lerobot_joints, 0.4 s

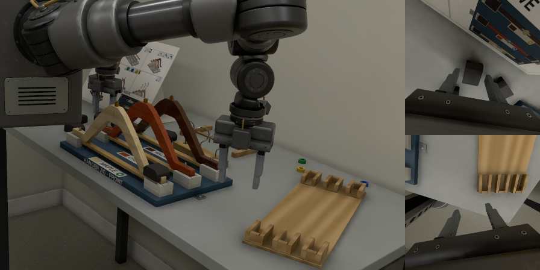R joints 120 54 -126 130 -71 6 -66, 401 -360 963, 0 0 -100, 74 -67 0, 58. L joints 103 73 -125 108 -68 -3 -22, 395 515 853, -1 0 -100, 56 -83 -1, 58. Torso joints 732. Base. Camera -139 -1176 1359, 46 84 -30, 89 -45 9
{"right_j1.pos": 120.1, "right_j2.pos": 54.3, "right_j3.pos": -126.4, "right_j4.pos": 130.4, "right_j5.pos": -70.6, "right_j6.pos": 6.0, "right_j7.pos": -66.4, "right_grip.pos": 53, "left_j1.pos": 102.9, "left_j2.pos": 72.8, "left_j3.pos": -124.9, "left_j4.pos": 108.3, "left_j5.pos": -67.9, "left_j6.pos": -3.3, "left_j7.pos": -22.4, "left_grip.pos": 53, "t1.pos": 731.6, "forward.pos": 0.0, "left.pos": 0.0, "turn_left.pos": 0.0}

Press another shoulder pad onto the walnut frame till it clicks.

{"right_j1.pos": 119.9, "right_j2.pos": 54.3, "right_j3.pos": -126.4, "right_j4.pos": 130.4, "right_j5.pos": -70.5, "right_j6.pos": 5.7, "right_j7.pos": -66.4, "right_grip.pos": 53, "left_j1.pos": 99.2, "left_j2.pos": 72.5, "left_j3.pos": -124.0, "left_j4.pos": 107.0, "left_j5.pos": -65.3, "left_j6.pos": -4.6, "left_j7.pos": -23.4, "left_grip.pos": 53, "t1.pos": 733.4, "forward.pos": 0.0, "left.pos": 0.0, "turn_left.pos": 0.0}
